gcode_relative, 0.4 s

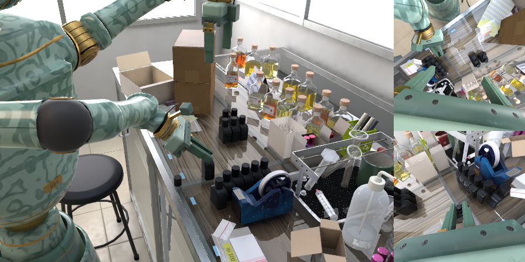R 487 220 73, 71 32 -63, 41 -91 0, 15. L 466 329 321, 0 0 -100, 0 100 0, 110. Camera 771 -467 590, -36 78 -51, 91 42 0

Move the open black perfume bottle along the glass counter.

T1 G91 G1 X-0.3 Y-0.1 Z-5.6 A0.0 B0.0 C0.0 S0.0
